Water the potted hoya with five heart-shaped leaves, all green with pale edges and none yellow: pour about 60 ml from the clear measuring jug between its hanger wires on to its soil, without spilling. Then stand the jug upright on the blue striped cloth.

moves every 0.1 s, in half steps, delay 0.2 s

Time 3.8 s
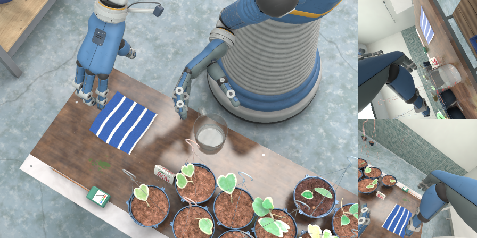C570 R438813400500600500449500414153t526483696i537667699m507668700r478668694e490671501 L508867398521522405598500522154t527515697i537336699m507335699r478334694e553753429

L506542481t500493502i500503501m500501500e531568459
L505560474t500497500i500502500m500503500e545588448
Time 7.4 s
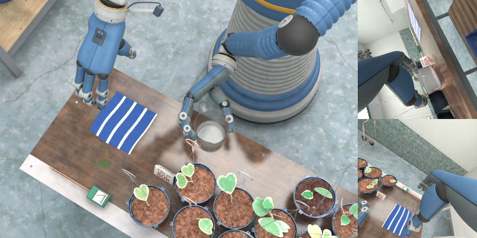C570 R438813400500600500450500414153t526483696i537667699m507668700r478668694e490670501 L509885383520523405598500520104t529490698i537362700m507360699r478359693e568775413

hold
L504494502
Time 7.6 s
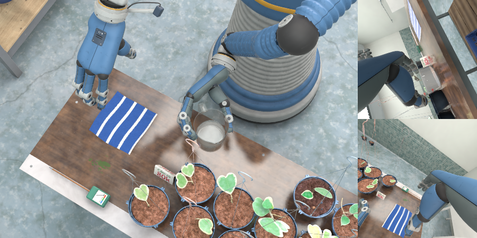C570 R438813400500600500449500414153t526483696i537667699m507668700r478668694e490671501 L509885383520523405598500521104t529490698i537362700m507360699r478359693e568775413

hold
hold
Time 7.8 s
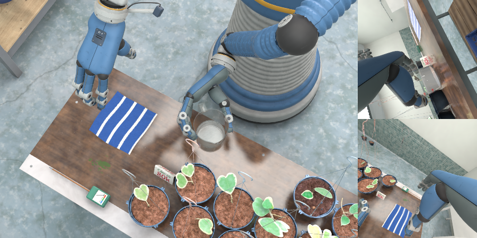C570 R438813400500600500449500414153t526483696i537667699m507668700r478668694e490671501 L509885383520522405598500521104t529490698i537362700m507360699r478359693e568775413

L507492499503500497500
L512488497508502497500t496472498
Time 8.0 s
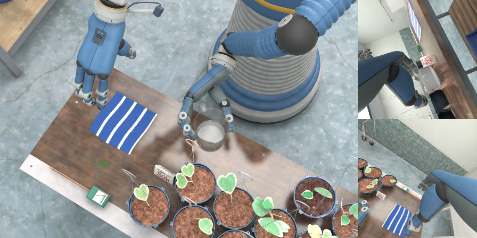C570 R438813400500600500449500414153t526483696i537667699m507668700r478668694e490671501 L509885383520522405598500521104t529490698i537362700m507360699r478359693e568775413

L524478491513502499500e531464464
L533470484518504504500e549450447
